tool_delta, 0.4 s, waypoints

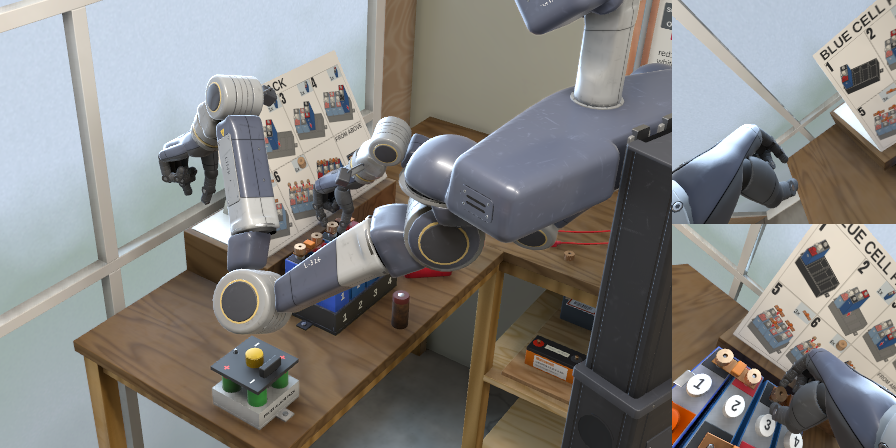R 4 940 1537, 0 100 0, -80 0 60, 14, tips 16 26 124, 15 66 126, 6 44 74, -10 41 66, -21 40 59. L -224 761 1342, 0 100 0, 78 0 -62, 14, tips 15 -26 125, 15 -67 125, 6 -44 74, -10 -40 66, -22 -39 59. Base. Camera 1085, 1 52 85, 100 -1 0

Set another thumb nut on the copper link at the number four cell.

R500500498501500500502t500499500i500502500m500499501r500499500l500500500 L501499500500500500501t500500500i500500500m500500500r500500500l500500499 B500500500
